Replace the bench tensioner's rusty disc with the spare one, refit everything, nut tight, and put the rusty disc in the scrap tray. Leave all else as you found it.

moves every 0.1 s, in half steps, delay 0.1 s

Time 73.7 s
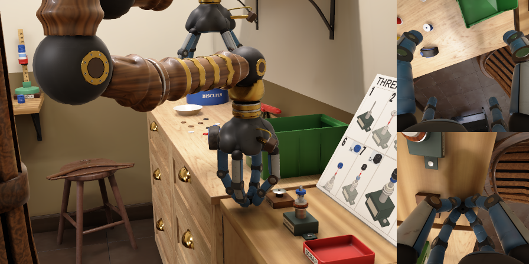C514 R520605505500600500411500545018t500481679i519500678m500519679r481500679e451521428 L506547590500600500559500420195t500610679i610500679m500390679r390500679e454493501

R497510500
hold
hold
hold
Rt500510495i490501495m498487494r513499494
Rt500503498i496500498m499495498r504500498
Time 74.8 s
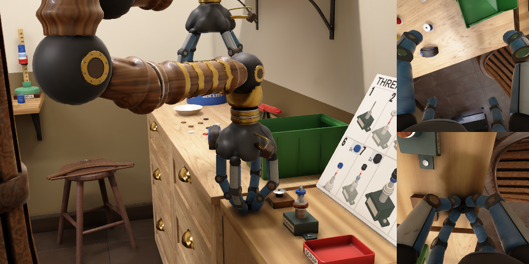C514 R520607505501600500411500546022t500479680i521500679m500521680r479500680e451521428 L506547590500600500559500420195t500610679i610500679m500390679r390500679e454493502

R497464500t500492499i508500500m500507499r493500499
R497446500t500494500i506500501m500505500
R497436500t500498500i502500501
R497448500
R499466501499500501500
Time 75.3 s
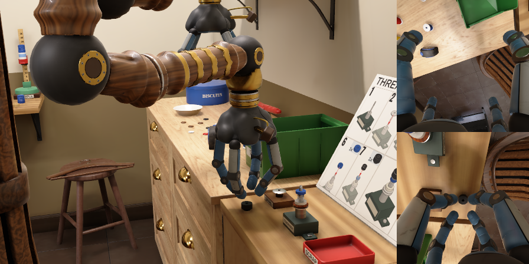C514 R520595505501600500411501546036t500472679i528500678m500527679r472500678e450521427 L506547590500600500559500420195t500610679i610500679m500390679r390500679e454493502

R499484501
hold
hold
hold
Ri501500501m500501500r500500501
Rt500488504i517500506m500512504r484500505
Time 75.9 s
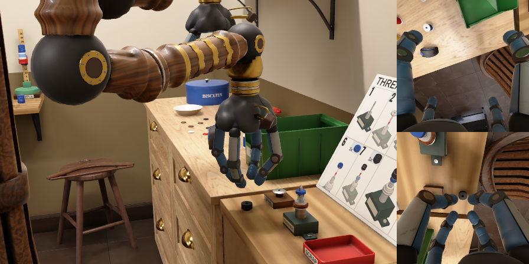C514 R520592505500600500411500546036t500472679i528500679m500527679r472500678e451521427 L506547590500600500559500420195t500610679i610500679m500390679r390500679e454493502

Rt500466507i556500508m500539508r449500508
Rt500438505i595500492m500561505r408500494
Rt500437498i594500477m500563498r410500482
Rt500455493i561500475m500549492r432500472
Rt500476493i527500484r466500479
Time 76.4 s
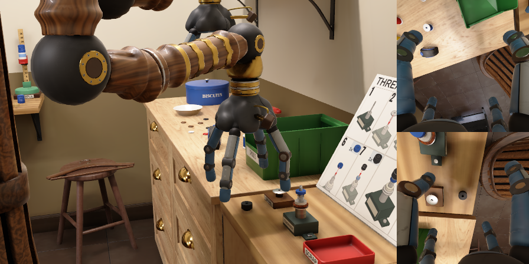C514 R520592506500600500411500546165t500406684i624500673m500591684r380500675e451521427 L506547590500600500559500420195t500610679i610500679m500390679r390500679e454493502

Rt500488496i515500489
Rr492500494
hold
R499492499t500515500m500495500
R503480494t500517501m500489500
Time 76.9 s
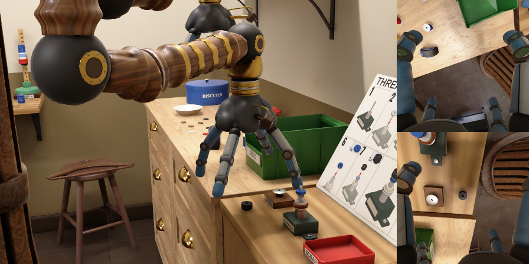C514 R520592505500600500411500546195t500389678i645500658m500609679r354500658e451521427 L506547590500600500559500420195t500610679i610500679m500390679r390500679e454493502

R509468489t500513500m500488500
R512462483t500506500m500489500
R516462479t500504500m500489500
R521470475t500504500m500489500
R525480471t500505500m500489500
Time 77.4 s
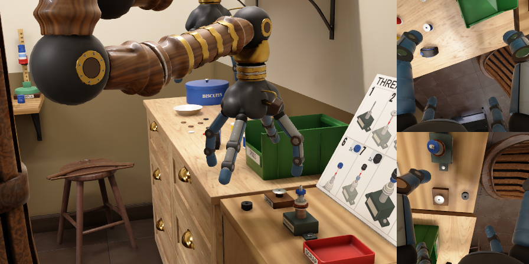C514 R524583501500600500411500546164t500408679i646500658m500591679r354500658e451521427 L506547590500600500559500420195t500610679i610500679m500390679r390500679e454493502

R528490468t500507500m500489500
R531496466t500508500m500488500
R531498466t500508500m500488500
R529498464t500507500m500488500
R529500464t500507500m500488500
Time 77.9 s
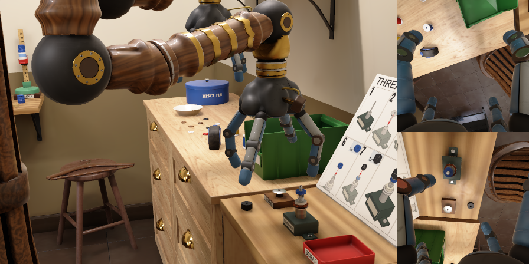C514 R532582492500600500411500546136t500418679i646500658m500574679r354500658e451521427 L506547590500600500559500420195t500610679i610500679m500390679r390500679e454493502

R529500464t500508500m500488500
R529498467t500508500m500488500
R529500467t500508500m500488500
R527504467t500511500m500488500
R521510475t500512500m500488500
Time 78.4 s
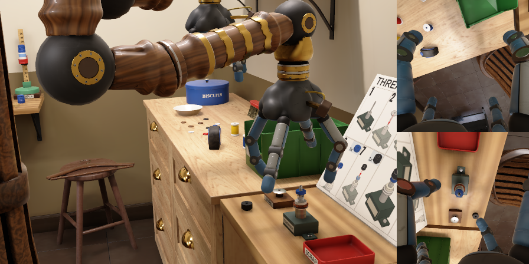C514 R541582482500600500411500546106t500430679i646500658m500556679r354500658e452521428 L506547590500600500559500420195t500610679i610500679m500390679r390500679e454493502

R512516486t500512500m500488495
R503518494t500512499m500487490
R499520499t500513500m500490489
R497518500t500512497m500489488
R497516500t500512493m500489493
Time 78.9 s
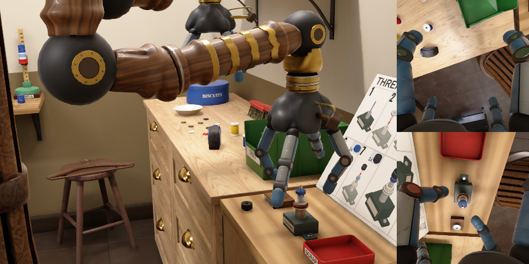C514 R544587479500600500411500546068t500450679i646500658m500538669r354500658e453521429 L506547590500600500559500420195t500610679i610500679m500390679r390500679e454493502

R497514500t500511489m500489496
R499512501t500512487m500493499
R497510503t500512491m500494499
R496508501t500509495
R497506500t500506499
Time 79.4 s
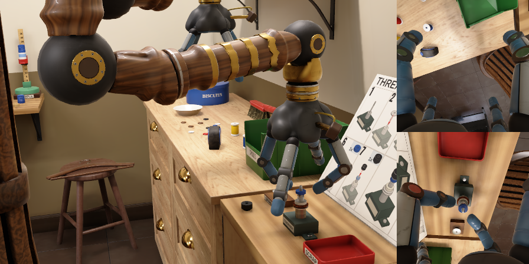C514 R544591479500600500411500546036t500470664i646500658m500525663r354500658e453521429 L506547590500600500559500420195t500610679i610500679m500390679r390500679e454493502

R497502500t500504500m500499500
Rt500504500
Rt500495500m500497499
Rt500500497i497500502m500494496r503500502
Rt500505500i500500499m500496501r500500499
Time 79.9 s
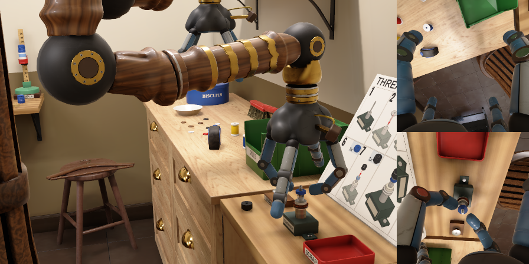C514 R544592479500600500411500546030t500472663i646500658m500522662r354500658e453521428 L506547590500600500559500420195t500610679i610500679m500390679r390500679e454493502

Rt500505500i501500499m500497501r499500499
Rt500504501m500498502
R499498499t500505500m500496500
Rm500495500
Rt500505500m500495500
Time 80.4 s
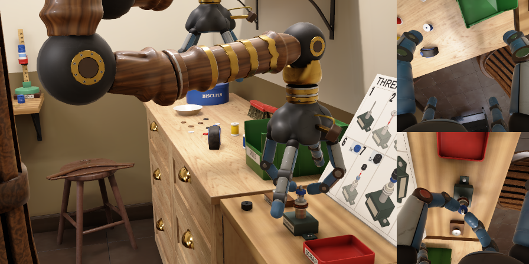C514 R544592479500600500411500546017t500480663i646500657m500517663r354500657e453521428 L506547590500600500559500420195t500610679i610500679m500390679r390500679e454493502

Rt500505500m499500500
Rt500505500m500501499
R499494501t500501499m500497498
R499480501t500501498i496500503m501493496r504500503
R496470501t500502497i493500506m500490495r507500506
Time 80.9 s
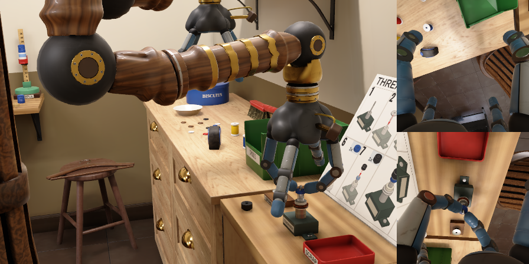C514 R544591479500600500411500546013t500484663i646500658m500517663r354500657e453521428 L506547590500600500559500420195t500610679i610500679m500390679r390500679e454493502

R493468504i492500506m500492496r508500506
R482476516i492500506r508500506
R465490536t500502502i506500495m500500503r494500495
R449506554t500502502m500500504
R437516564t500503502m500499503
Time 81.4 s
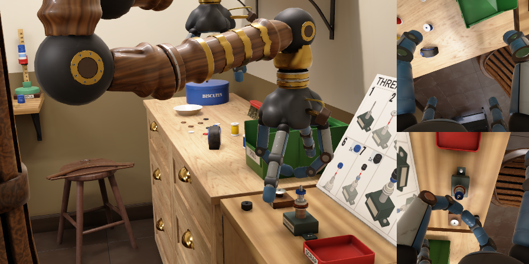C514 R539586485500600500411500546002t500487662i641500662m500509661r359500662e452521428 L506547590500600500559500420195t500610679i610500679m500390679r390500679e454493502

R434528567t500504500m500497501
R449528551t500505500
R477514522t500501499m500499499
R496502504t500502498i497500502m500496497r503500502
Rt500502498i493500506m500495497r506500505
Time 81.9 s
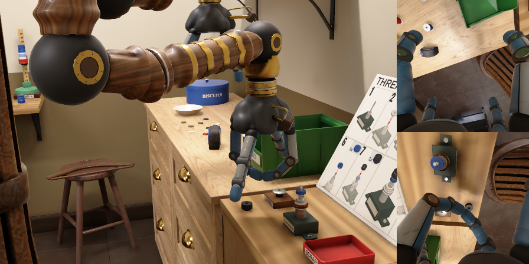C514 R528591497500600499411501546000t500491663i646500658m500508663r354500658e451521427 L506547590500600500559500420195t500610679i610500679m500390679r390500679e454493502

R499498499500500500500i493500506r507500506
R505490490t500499499i497500503m500500498r503500503
R515482481t500493500i502500498m500508500r498500499
R528478468t500488500i506500495m500516501r494500495
R537476460t500488501i506500495m500515501
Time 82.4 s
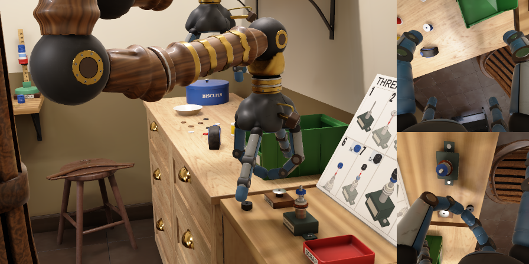C514 R531589494500600499411500546004t500487662i641500662m500510662r358500661e451521427 L506547590500600500559500420195t500610679i610500679m500390679r390500679e454493502

R541482456
R543490452500500500500t500497500
R540496455
R534498460
R521512475
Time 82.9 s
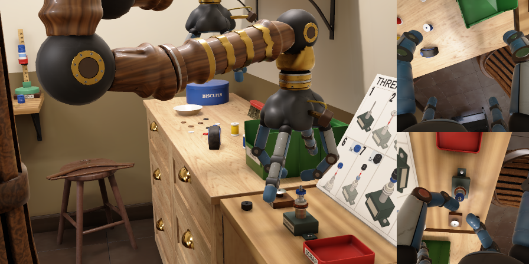C514 R542586481500600500411500546026t500477663i646500657m500523663r354500658e452521428 L506547590500600500559500420195t500610679i610500679m500390679r390500679e454493502

R509528489
R501530499
R499522501
R496510501
hold
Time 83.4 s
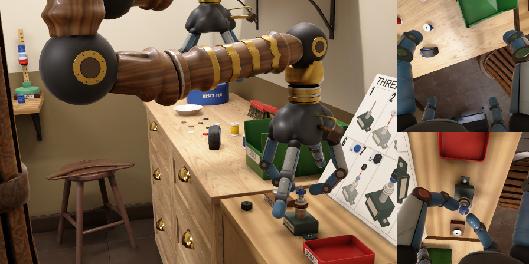C514 R544592479500600500411500546026t500477663i646500657m500523663r354500658e453521429 L506547590500600500559500420195t500610679i610500679m500390679r390500679e454493502

R497498500
hold
Rt500502500m500498500
R496496501t500505500m500495500
R494496503m500495500
R494496503t500505500m500495500
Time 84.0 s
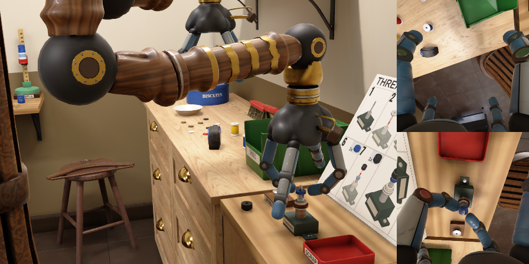C514 R544592479500600500411500546021t500480663i646500657m500520663r354500658e453521429 L506547590500600500559500420195t500610679i610500679m500390679r390500679e454493502

Rt500505500m500494500
Rt500505500m500494500
Rt500500499m500499499
Rt500502498i498500501m500496496r501500501
Rt500503497i494500505m500495495r505500504
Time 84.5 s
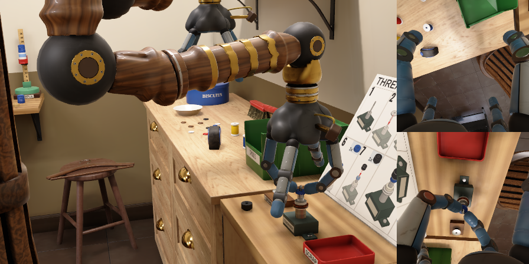C514 R544592479500600500411500546012t500484663i646500658m500516664r354500658e453521428 L506547590500600500559500420195t500610679i610500679m500390679r390500679e454493502

Rt500504498i493500506r508500507
Rt500504497i492500506m499494496r508500507
Ri492500506r508500506
Ri492500506r508500506
Ri492500505r507500505
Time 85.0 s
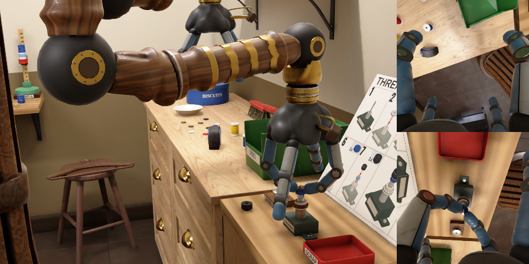C514 R544592479500600500411500546012t500484663i635500666m501516663r365500667e453521428 L506547590500600500559500420195t500610679i610500679m500390679r390500679e454493502

R497496500i492500505r508500505
R497494500i492500505r505500503
R497484500i492500505r504500503
R497470500i492500504r505500502
R493468504r503500502
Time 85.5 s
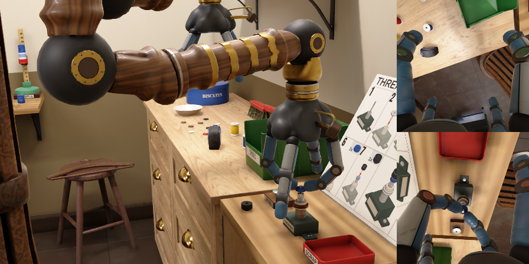C514 R544590479500600500411500546012t500484663i623500674m500516663r373500672e453521428 L506547590500600500559500420195t500610679i610500679m500390679r390500679e454493502

R488476511i496500502r501500500
R472488529i496500502r503500501
R455500548r502500501
R443512559r504500502
R437522564r504500502
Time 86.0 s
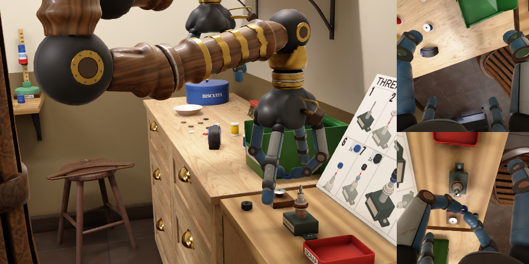C514 R537586487500600500411500546012t500484663i616500677m500516663r378500674e452521428 L506547590500600500559500420195t500610679i610500679m500390679r390500679e454493502

R436534566
R440544562
R450548552
R462544541m500494497r502500500
R475534526
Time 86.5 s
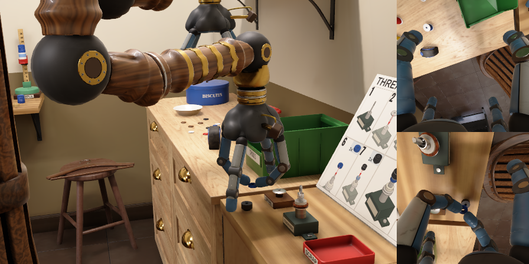C514 R521599504500600499411501546012t500484663i616500677m500516663r382500676e451521428 L506547590500600500559500420195t500610679i610500679m500390679r390500679e454493502

R486524511r502500501
R494514503
hold
hold
hold
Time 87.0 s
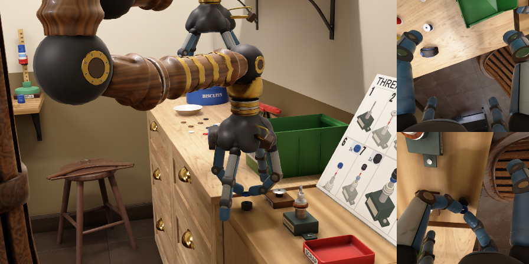C514 R520602506500600500411500546012t500484662i616500677m500516663r384500677e452521428 L506547590500600500559500420195t500610679i610500679m500390679r390500679e454493501

R499510499
R497522500
R497522500
R497514500
R497508500
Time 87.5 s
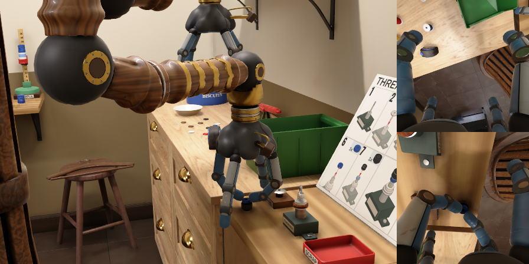C514 R520606506500600500411500546012t500484662i616500677m500516663r384500677e452521428 L506547590500600500559500420195t500610679i610500679m500390679r390500679e454493502

hold
hold
hold
Rt500502499m500497498
Rt500501500m500499500
Rt500499500m500501500
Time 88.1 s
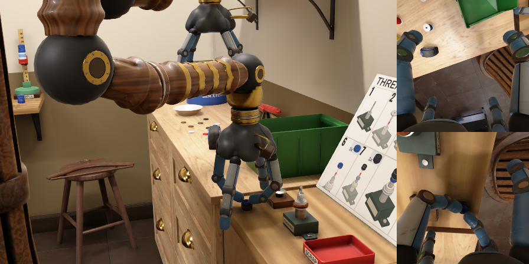C514 R520607506500600500411500546012t500484663i616500677m500516663r384500677e452521428 L506547590500600500559500420195t500610679i610500679m500390679r390500679e454493502

R497496500t500498500m500502500
R497482500t500497500m500503500
R500466497t500495500i510500495m500506500r490500495
R510454488i517500491r483500491
R522446474i523500486r483500490
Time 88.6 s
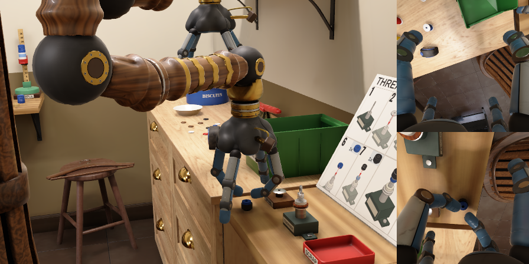C514 R520602505500600500411500546020t500480663i621500675m500520663r380500675e451521428 L506547590500600500559500420195t500610679i610500679m500390679r390500679e454493502

R537440457i519500487r485500490
R551438444i510500492r488500491
R559448434i507500494r488500491
R562460431i505500496
R557476435r496500496
